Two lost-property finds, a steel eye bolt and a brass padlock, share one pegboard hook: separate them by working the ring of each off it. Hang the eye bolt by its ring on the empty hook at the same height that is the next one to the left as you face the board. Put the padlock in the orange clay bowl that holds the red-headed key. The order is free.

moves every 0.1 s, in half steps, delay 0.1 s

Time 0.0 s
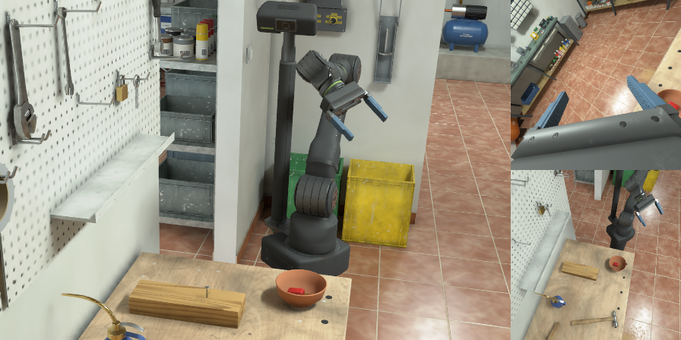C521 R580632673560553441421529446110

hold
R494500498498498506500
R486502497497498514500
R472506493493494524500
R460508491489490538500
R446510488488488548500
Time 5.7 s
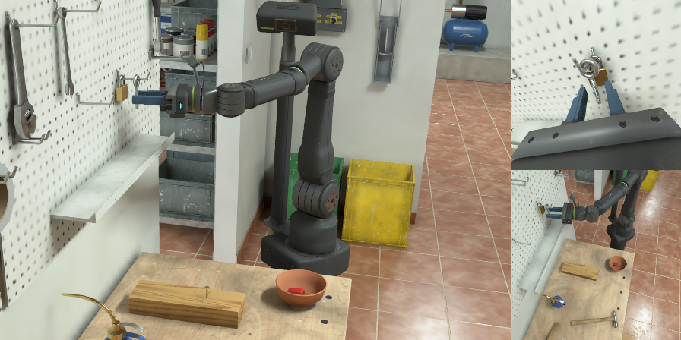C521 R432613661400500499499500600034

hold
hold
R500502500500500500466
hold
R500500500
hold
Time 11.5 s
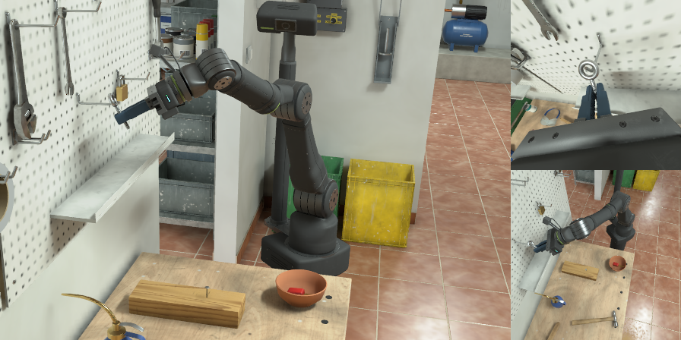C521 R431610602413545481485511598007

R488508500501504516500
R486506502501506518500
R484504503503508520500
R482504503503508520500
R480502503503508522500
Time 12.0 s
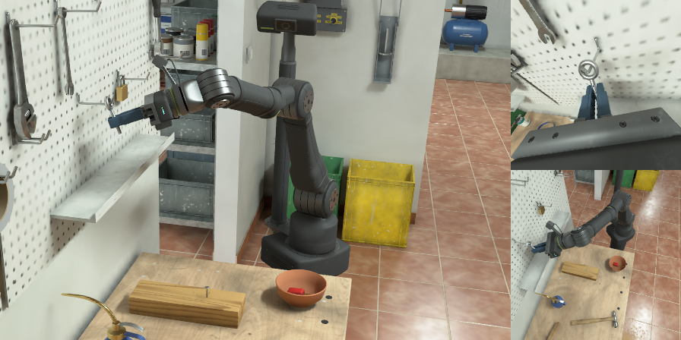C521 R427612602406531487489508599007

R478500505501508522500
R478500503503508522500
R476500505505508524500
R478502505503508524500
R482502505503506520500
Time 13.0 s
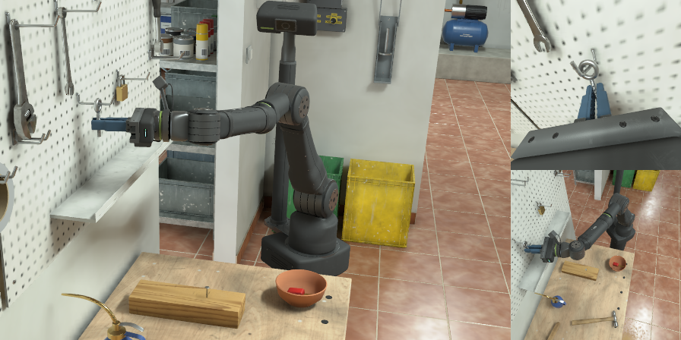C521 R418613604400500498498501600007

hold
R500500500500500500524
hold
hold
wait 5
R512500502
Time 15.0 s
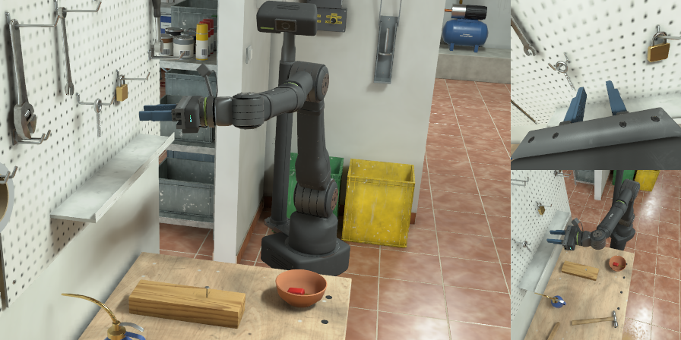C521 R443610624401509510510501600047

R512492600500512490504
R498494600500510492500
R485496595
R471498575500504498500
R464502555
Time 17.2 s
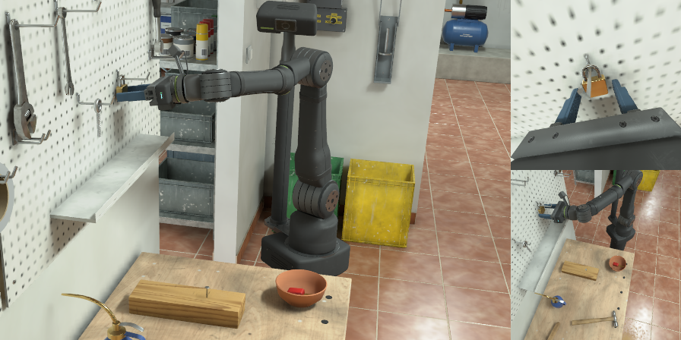C521 R425611662404517520520500598060

hold
R500500500
R500500500500500500460
R500500500500500500460
R500500500500500500460
hold
R500500500500500500460
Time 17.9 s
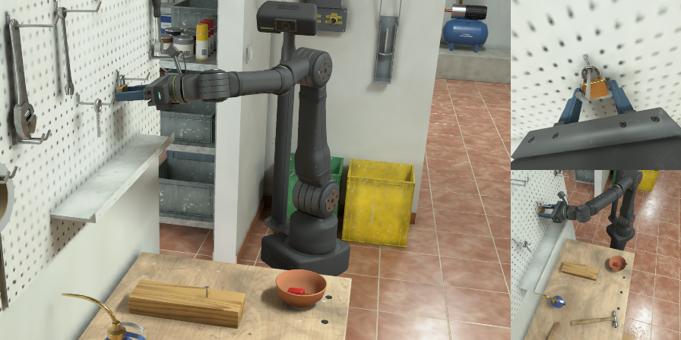C521 R424612662403517520520500598041

hold
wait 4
R506494500504500500500
R512490498506502502500
R520490497
R526494495
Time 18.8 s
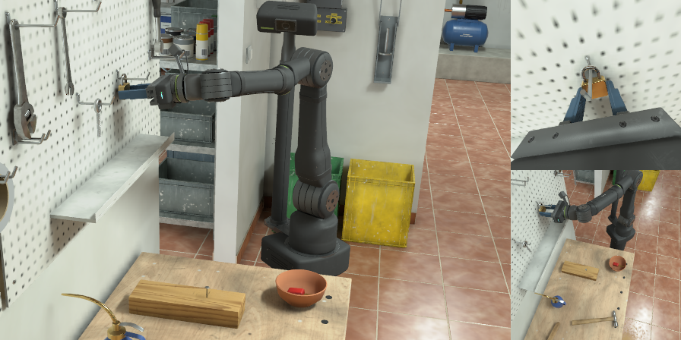C521 R426610662404516521521498598039

R532494495500500496500
R532498493499500486500
R532498495495500474500
R532500493493500468500
R530498493493500468500
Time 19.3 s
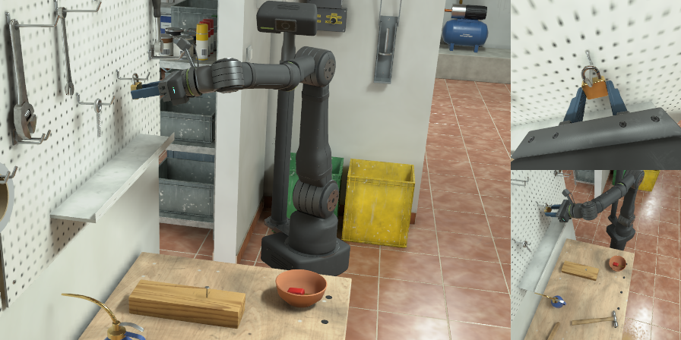C521 R434610661407529520520497598039

R524498495495500472500
R522498495495500474500
R522496495495500476500
R520496495495500476500
R518494497495500478500
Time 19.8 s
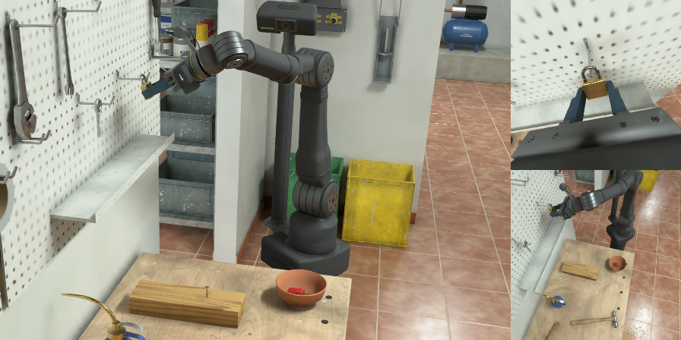C521 R441609659417553518520497598039

R516492497495500478500
R516488497497500480500
R512484498498500486500
R510484498498502492500
R510484498
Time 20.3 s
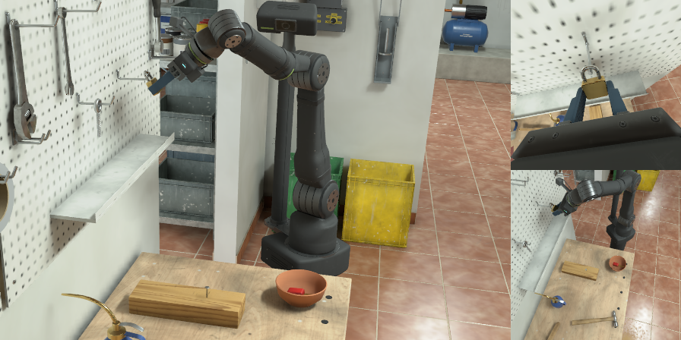C521 R445606658428567516519497598039

R512480498
R516476497500500500500
R524476495
R540484493494504496500
R558494488486506495500
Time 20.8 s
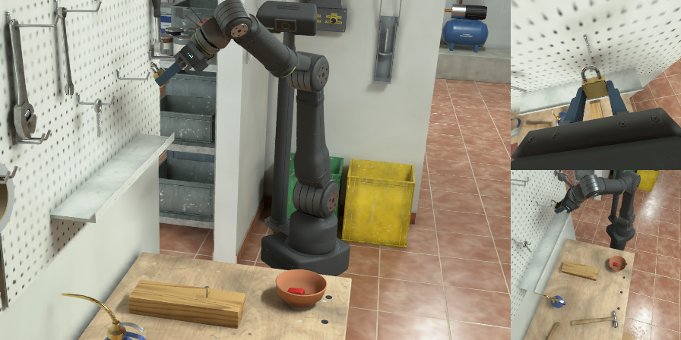C521 R450601657429568516520498598039

R578510485480510493500
R594526487476512491500
R598544487476514489500
R594558489476516487500
R588568489475516485500
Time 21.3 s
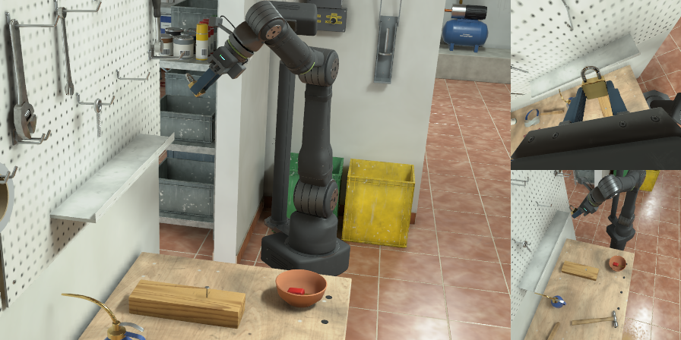C521 R473607654435576509531515594039

R586574491475516485500
R582578491475516485500
R578580493477516485500
R572582495477516485500
R570584496477516485500
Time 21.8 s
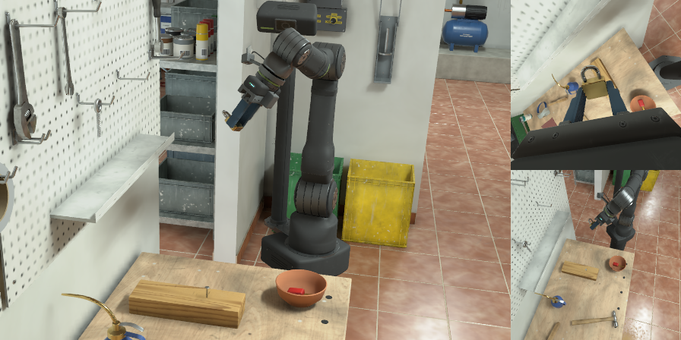C521 R496628651447585500548530582039

R568586496479518483500
R568590494479518483500
R566592494481518483500
R562590496481518483500
R558594496481518481500
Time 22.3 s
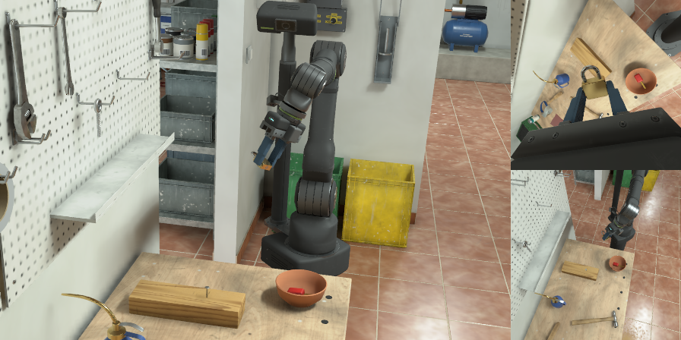C521 R514653650459591491566536566039

R556592498481518481500
R554594496483518481500
R552594496483520483500
R548596496485520481500
R546596498485518481500
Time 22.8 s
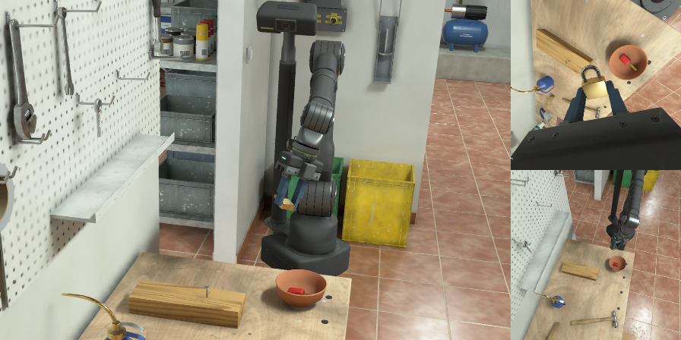C521 R529679649472594482582533546039

R542600498485518481500
R538600497485520479500
R534604497487520478500
R528598499489518480500
R520590497489516480500
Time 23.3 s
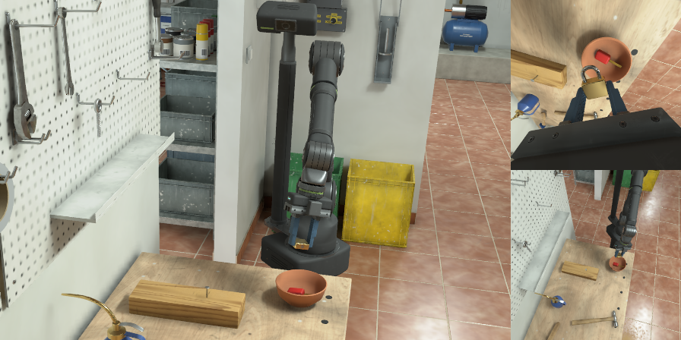C521 R540707649486596474594521526039

R512574498491514484500
R506556500494510488500
R502534500496506492500
R500514500
hold
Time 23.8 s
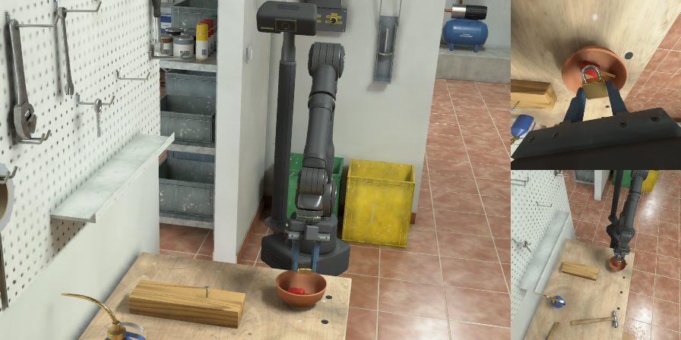C521 R542723648494595469598511515039

hold
hold
R500508498
R500518498
R500530498
R500536498
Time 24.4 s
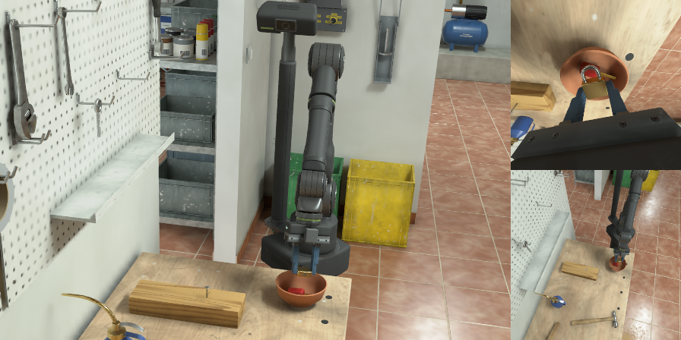C521 R542725648494595469598511515039

R500536500
R500530502
R500522500
R500512498
R500506500
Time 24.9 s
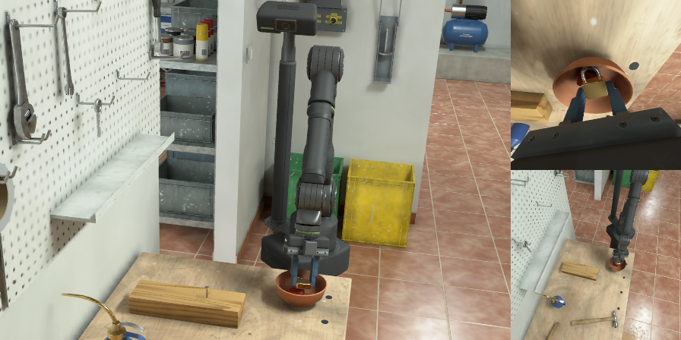C521 R542734648494595469598511515039

hold
hold
R500500500
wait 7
R500500500500500500510
R500500500500500500509
hold
hold
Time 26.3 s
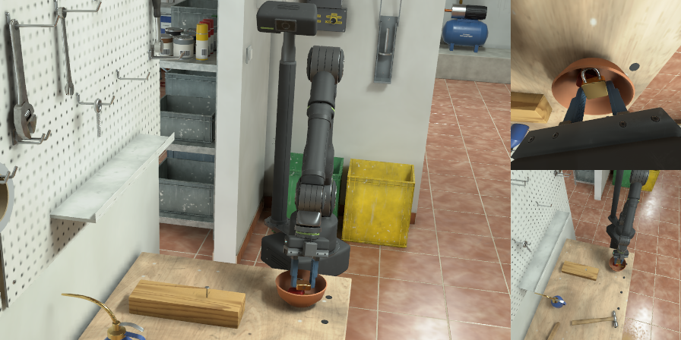C521 R542735648494595469598511515039

hold
hold
R500498500
R500488502
R502476504
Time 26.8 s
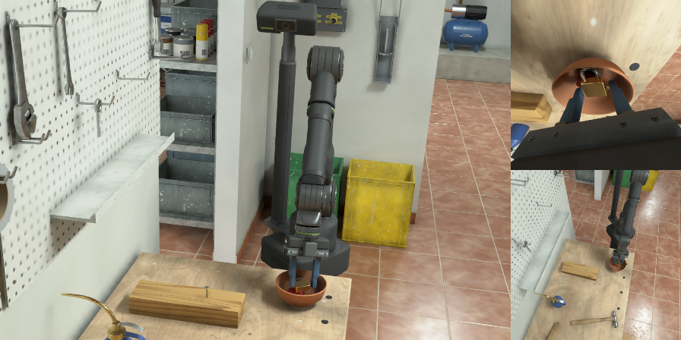C521 R542734648494595469598511515048

R502456508
R502436510500500500508
R500420512
R502416514502500500513
R502418514
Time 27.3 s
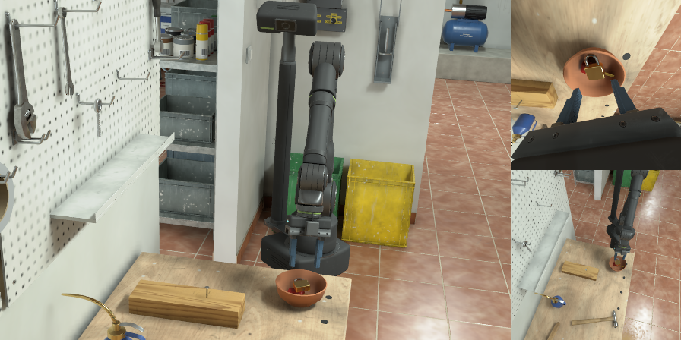C521 R543718650494595469598511515062

R502432510500500500500
R500454508
R500472504
R500488502
R502496500500500500503
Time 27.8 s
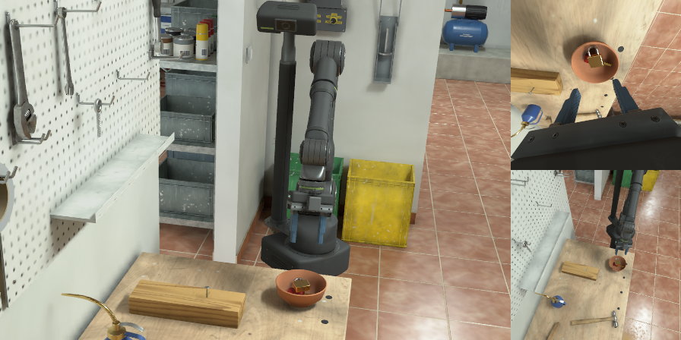C521 R543704653494595469598511515061

hold
R500500500
hold
hold
hold
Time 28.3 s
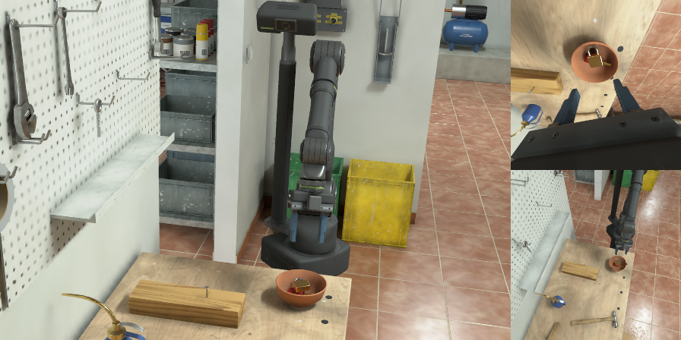C521 R543704653494595469598511515064

hold
hold
hold
hold
hold
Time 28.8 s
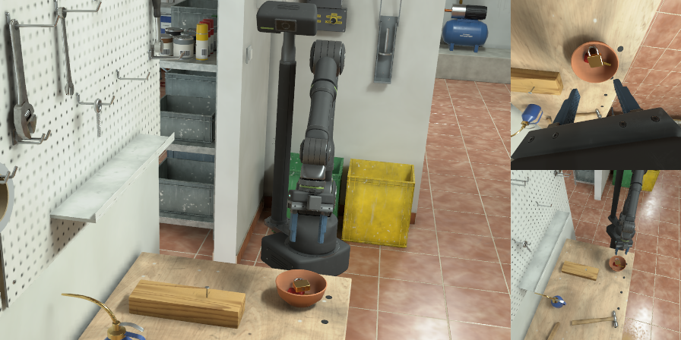C521 R543704653494595469598511515064

done
